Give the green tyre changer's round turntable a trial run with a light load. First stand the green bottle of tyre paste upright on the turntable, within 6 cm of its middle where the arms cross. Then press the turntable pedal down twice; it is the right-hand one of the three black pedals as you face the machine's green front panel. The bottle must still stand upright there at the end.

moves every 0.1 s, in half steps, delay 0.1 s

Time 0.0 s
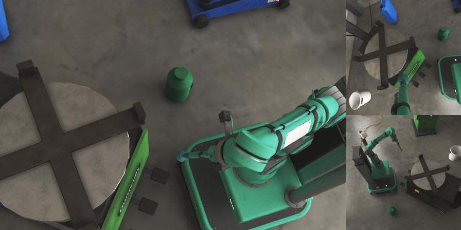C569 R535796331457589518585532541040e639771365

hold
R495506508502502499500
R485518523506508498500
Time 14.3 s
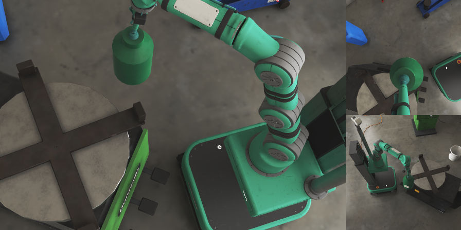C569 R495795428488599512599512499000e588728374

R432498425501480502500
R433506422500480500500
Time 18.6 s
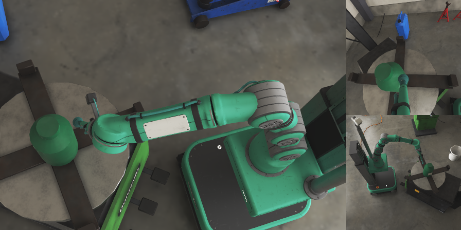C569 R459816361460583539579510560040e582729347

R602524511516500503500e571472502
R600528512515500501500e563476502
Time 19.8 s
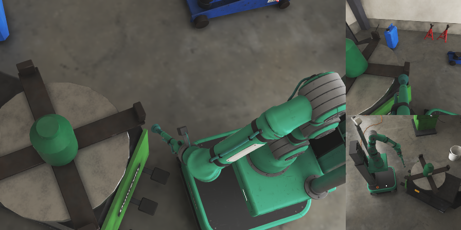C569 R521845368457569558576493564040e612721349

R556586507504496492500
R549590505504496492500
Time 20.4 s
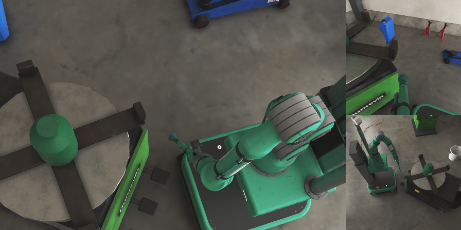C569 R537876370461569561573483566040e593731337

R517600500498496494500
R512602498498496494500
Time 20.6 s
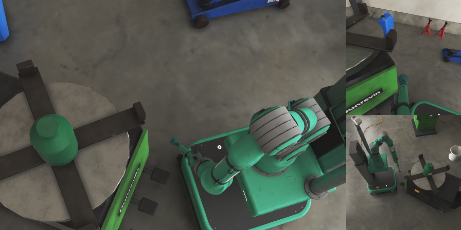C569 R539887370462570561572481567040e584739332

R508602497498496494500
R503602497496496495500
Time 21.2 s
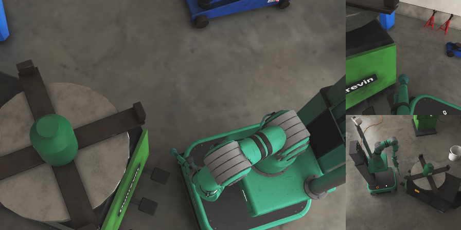C569 R541924368464572559569477569040e559777318

R493602494497498497500
R492600495495498498500
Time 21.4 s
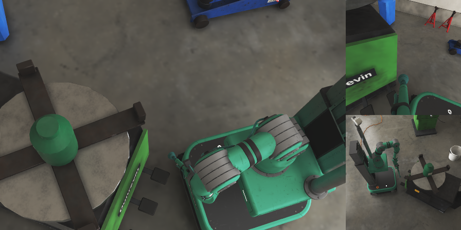C569 R540936368465573559568477569040e555788316

R489600493495496498500
R492600495
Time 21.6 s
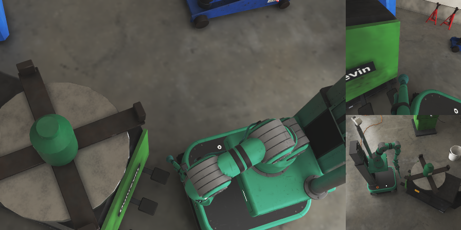C569 R539948367465574558568477570040e553799316

R491600493496498500500
R489600493
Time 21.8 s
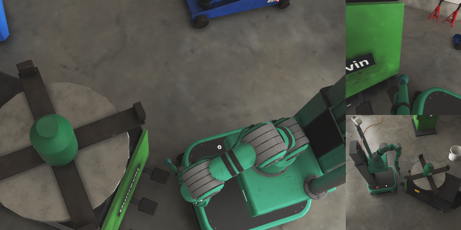C569 R538956367465574558567477570040e552805315

R490600495495498498500
R490600495
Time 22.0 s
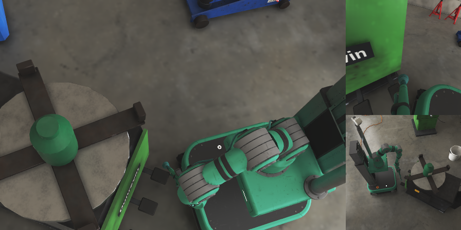C569 R537968366465574557567477570040e550816315

R490598495494498500500
R494590496
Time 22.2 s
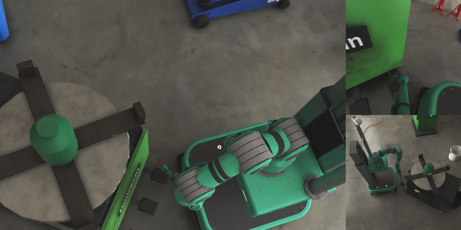C569 R536982365466575556567477571040e550831317

R497576497496498500500
R497558497
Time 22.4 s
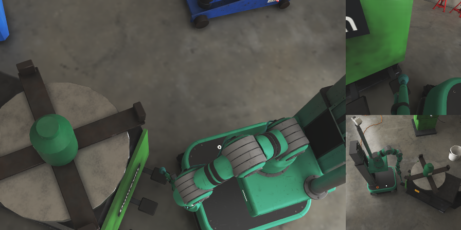C569 R535990365466576555567478571040e550836317

R497540499496500500500
R500520500
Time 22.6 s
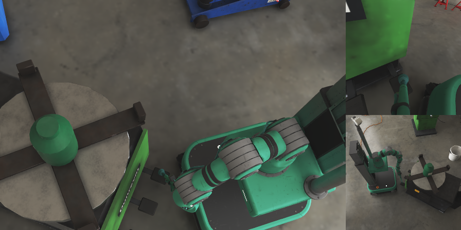C569 R535997365466576555566478572040e551843318

hold
hold
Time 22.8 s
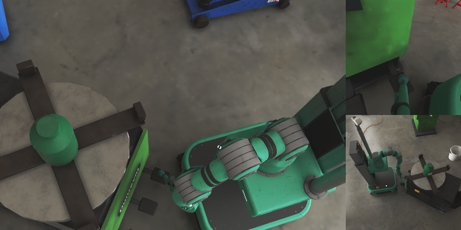C569 R535999365466577554566479572040e551845319

hold
R502518499
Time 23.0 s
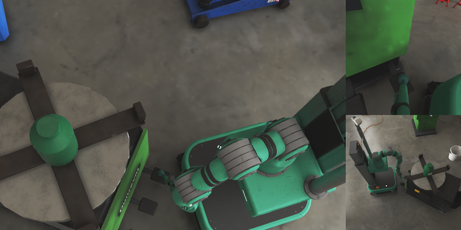C569 R535999365466577554566479572040e551845319

R502540499
R502548499
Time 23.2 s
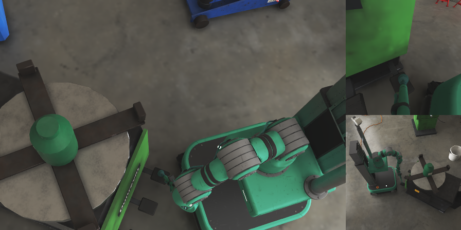C569 R535999365466577554566479572040e551846319

R500548500
R500548500
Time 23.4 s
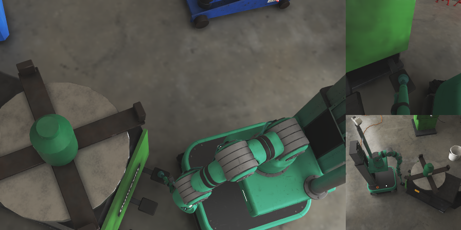C569 R535999365466577554566479572040e553852319

R499548498
R502546499
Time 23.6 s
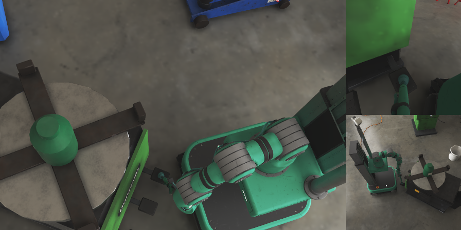C569 R535999365466577554567479572040e554857320

R502542499
R503530501
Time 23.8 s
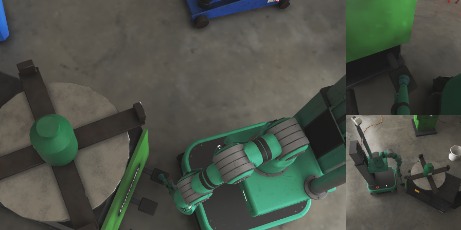C569 R535999365466577554567479572040e555861321

hold
hold
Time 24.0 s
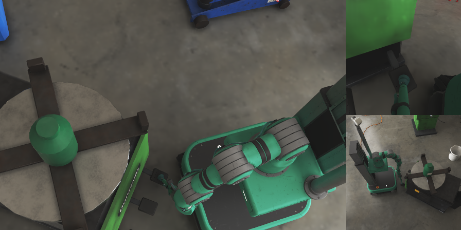C569 R535999365466577554567480572040e556864321

R503502501
R503486501
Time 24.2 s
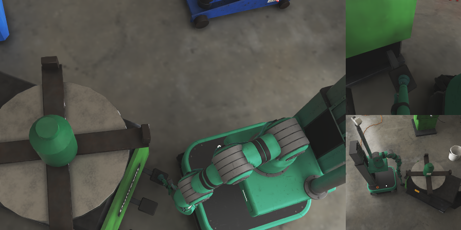C569 R535999365466577553567480572040e556864321

R503468501
R500454500
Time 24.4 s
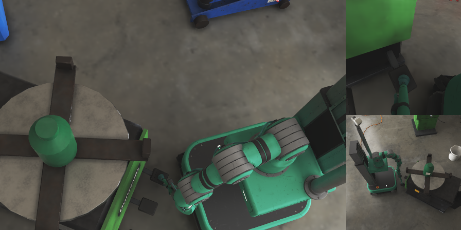C569 R535999365466578553566480572040e555862321

R500450500
R498456501
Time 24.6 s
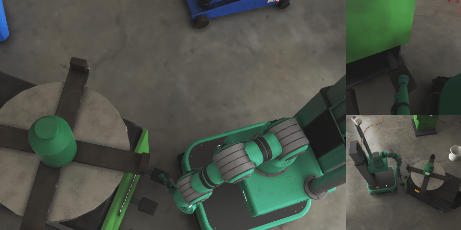C569 R535999364466578553566480572040e553855320

R499464503
R499478503
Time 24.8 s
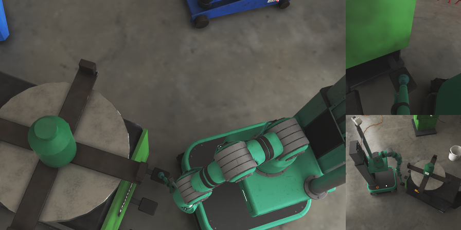C569 R535999364466578553566480572040e553851320

R501494502
R502516499
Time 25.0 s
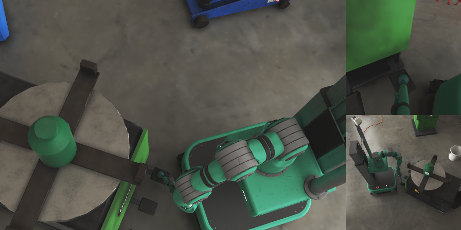C569 R535999365466578553566480572040e552850320

R500534500
R501542502
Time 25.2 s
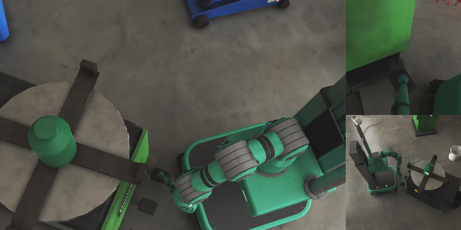C569 R535999365466577553566479572040e553852320

R500546500
R502548499
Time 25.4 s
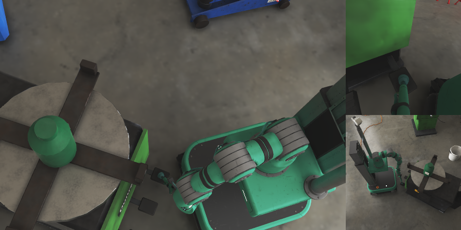C569 R535999365466577554566479572040e554857320

R502544499
R502530499
